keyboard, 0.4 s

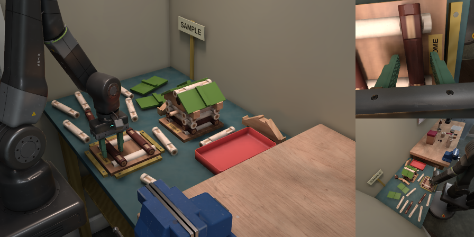R -216 712 965, 0 100 0, -82 0 -57, 47. Base. Camera 743, -1 52 85, 100 1 0

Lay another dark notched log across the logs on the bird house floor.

> a10 r42 w31 e1 x2
